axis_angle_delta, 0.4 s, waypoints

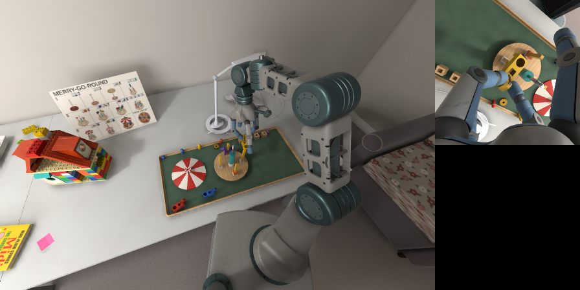R 472 120 952, -26 -13 -96, -26 96 -6, 4, tips 0 -12 157, 97 0 156, 0 11 157, -98 0 156. Base. Head 8 55. Camera 11 173 1526, 57 8 -82, 14 -99 0

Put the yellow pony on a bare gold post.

position: -0.6 -0.3 -2.6; rotation: 0.31 0.26 0.91 10.1; gripper: 0.0; thumb: 0.0 1.9 -1.1; index: 0.0 0.0 0.0; middle: 0.0 -2.9 -2.0; ring: 0.0 0.0 0.0
base: 0.0 0.0 0.0
